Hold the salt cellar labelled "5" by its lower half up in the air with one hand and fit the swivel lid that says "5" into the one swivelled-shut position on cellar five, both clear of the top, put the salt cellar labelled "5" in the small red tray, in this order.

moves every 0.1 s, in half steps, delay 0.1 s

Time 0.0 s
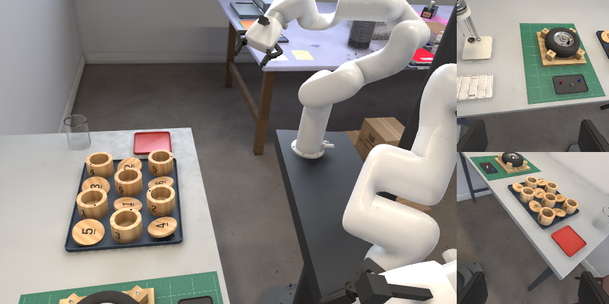C536 R528617544453554431412480544089e638580518 L546621315427568502493490599089e624574415

hold
L496502507
L490506521
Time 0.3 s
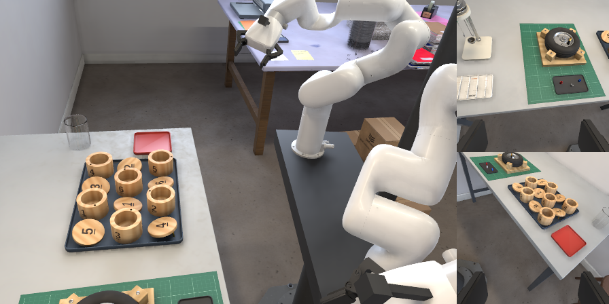C536 R528617544453554431412480544089e638580518 L546621315427568502493490599089e624574415

L479510544500500498500
L469514563
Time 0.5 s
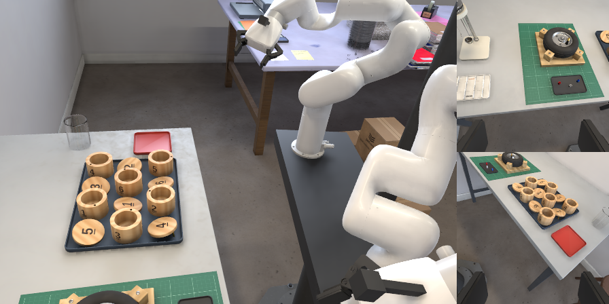C536 R528617544453554431412480544089e638580518 L544621317427568502493490599089e625575416

L458520586499500496500
L452524602499500496500e529572561
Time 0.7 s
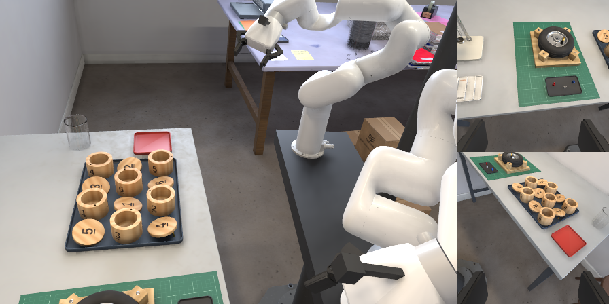C536 R528617544453554431412480544089e638580518 L541623324427569502493491599089e627579420

L448526611497500497500e534582560
L446528613497500497500e541586546
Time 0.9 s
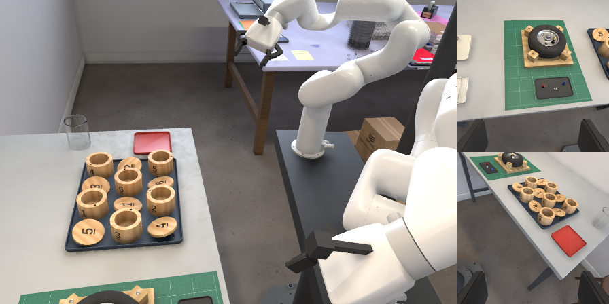C536 R528617544453554431412480544089e638580518 L535625336429570501493491599089e630586427

L445528616499502496500e548582528
L443526618499502496500e550574513
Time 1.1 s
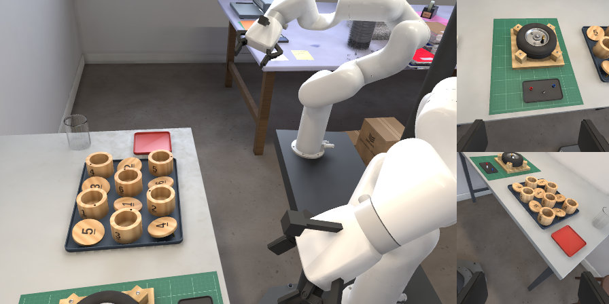C536 R528617544453555431412480544089e638580518 L530628347430571500493492599089e634595432

L445526616499502496500e547560499
L445526616499502496500e543544490
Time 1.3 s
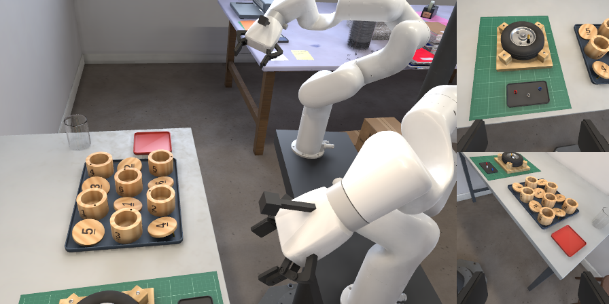C536 R528617544453555431412480544089e638580518 L524631359431572500493493599089e638603434

L445526616e534528486
L445526618500502498500e522512489
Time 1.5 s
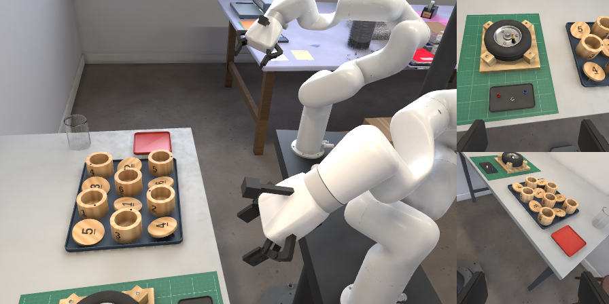C536 R528617544453554431412480544089e638580518 L518634370432574499492494600089e643608433

L444524620499502496500e507500494
L443526618499502496500e494492501
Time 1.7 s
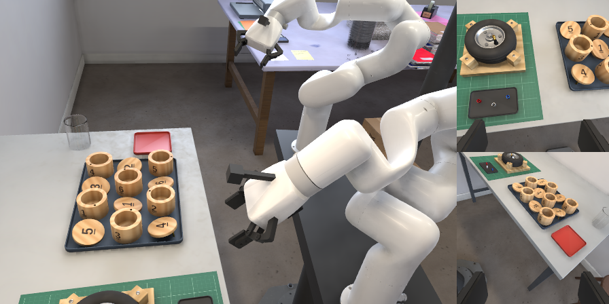C536 R528617544453554431412480544089e638580518 L512637382433574499492494600089e645610432

L444526620499502496500e483490508
L444526620499502496494e475490516
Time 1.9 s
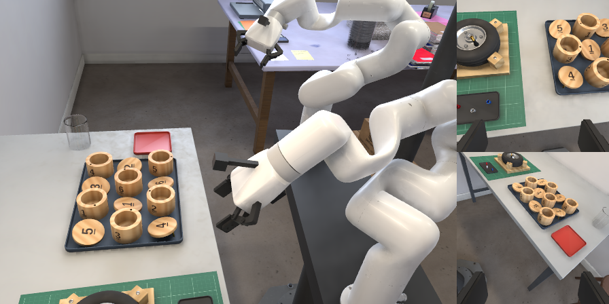C536 R528617544453554431412480544089e638580518 L507639394434575498492495600089e644609432

L442524620e466492522
L443526618499502496500e459496526
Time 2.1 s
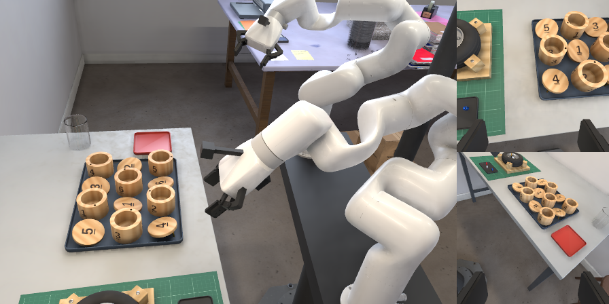C536 R528617544453554431412480544089e638580518 L501642406436576498492496600085e642608434

L445526618499502496500e455500529
L445526617499502496500e451504530
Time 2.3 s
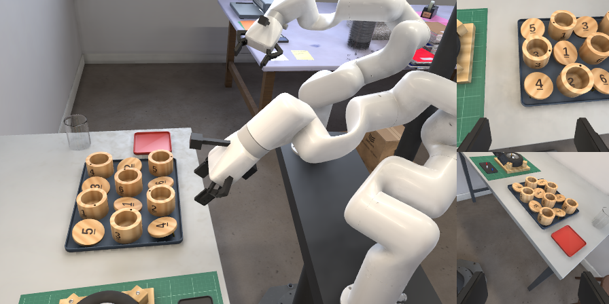C536 R528617544453554431412480544089e638580518 L495645418437577498493497600083e638608437

L447528607499500496500e450490522
L448524604e449482518
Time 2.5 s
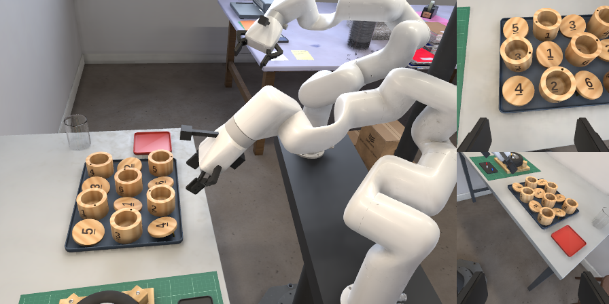C536 R528617544453554431412480544089e638580518 L489648429438578497492497600083e633609440

L452522602500502498500e449494520
L454522601500502498500e448512524
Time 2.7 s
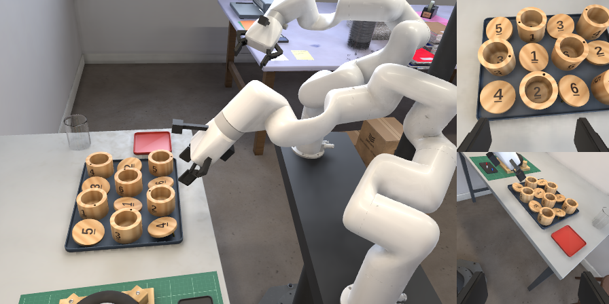C536 R528617544453554431412480544089e638580518 L484651440439579497492498600083e627607442

L453524597500502498500e447520527
L454524593500500498500e444524525
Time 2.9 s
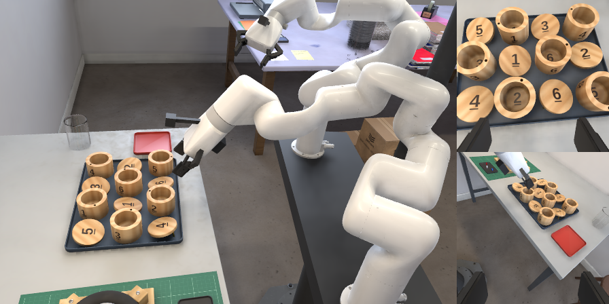C536 R528617544453554431412480544089e638580518 L479653450440580497493498600083e622608444

L454524595499500496500e441526522
L456524594
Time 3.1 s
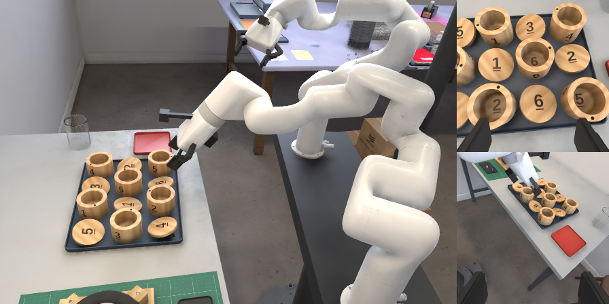C536 R528617544453554431412480544089e638580518 L475656460441580496492499600083e616611447

L458522586500502498500
L464520574500502498500
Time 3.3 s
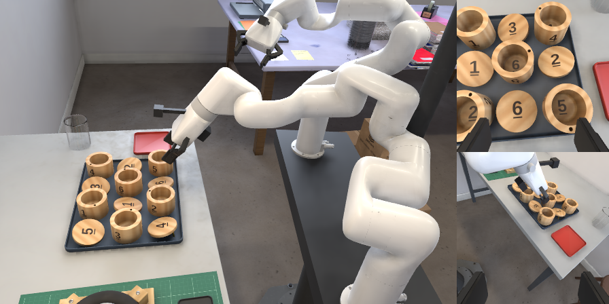C536 R528617544453554431412480544089e638580518 L470658469442581496492499600083e610613449

L472514556
L481510541
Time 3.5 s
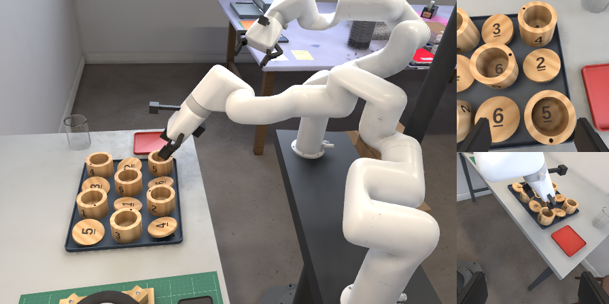C536 R528617544453554431412480544089e638580518 L466660476443582496493500600083e604615450

L489504521500500500500
hold
